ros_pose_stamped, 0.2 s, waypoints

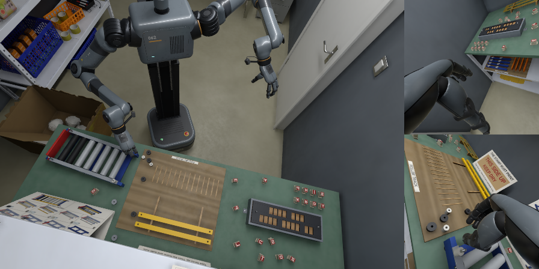R 495 -286 135, 3 0 -100, 98 17 3, 20, tips 17 29 123, 25 65 124, 6 66 125, -13 40 66. L 400 442 324, 0 0 -100, -90 -43 0, 96, tips 17 13 122, 29 -106 123, 6 -107 125, -18 -107 121. Base. Camera 951 -139 1178, -39 20 -90, 29 95 9
right_pose: {position: {x: 0.4947, y: -0.2857, z: 0.1352}, orientation: {x: 0.642, y: 0.766, z: 0.009, w: 0.010}}
right_gripper: {position: 0.0204}
right_thumb: {thumb_x: 0.0170, thumb_y: 0.0287, thumb_z: 0.1231}
right_index: {index_x: 0.0252, index_y: 0.0653, index_z: 0.1243}
right_middle: {middle_x: 0.0056, middle_y: 0.0658, middle_z: 0.1250}
right_ring: {ring_x: -0.0131, ring_y: 0.0403, ring_z: 0.0663}
left_pose: {position: {x: 0.3995, y: 0.4420, z: 0.3243}, orientation: {x: -0.846, y: 0.533, z: -0.001, w: 0.000}}
left_gripper: {position: 0.0960}
left_thumb: {thumb_x: 0.0169, thumb_y: 0.0126, thumb_z: 0.1220}
left_index: {index_x: 0.0291, index_y: -0.1060, index_z: 0.1235}
left_middle: {middle_x: 0.0056, middle_y: -0.1069, middle_z: 0.1246}
left_ring: {ring_x: -0.0180, ring_y: -0.1070, ring_z: 0.1210}
base: {forward: 0.0000, left: 0.0000, turn_left: 0.000}

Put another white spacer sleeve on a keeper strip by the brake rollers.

right_pose: {position: {x: 0.5052, y: -0.2739, z: 0.1342}, orientation: {x: 0.702, y: 0.712, z: 0.008, w: 0.011}}
right_gripper: {position: 0.0206}
right_thumb: {thumb_x: 0.0170, thumb_y: 0.0285, thumb_z: 0.1232}
right_index: {index_x: 0.0250, index_y: 0.0654, index_z: 0.1243}
right_middle: {middle_x: 0.0056, middle_y: 0.0650, middle_z: 0.1249}
right_ring: {ring_x: -0.0133, ring_y: 0.0402, ring_z: 0.0653}
left_pose: {position: {x: 0.3992, y: 0.4419, z: 0.3246}, orientation: {x: -0.846, y: 0.533, z: -0.001, w: 0.000}}
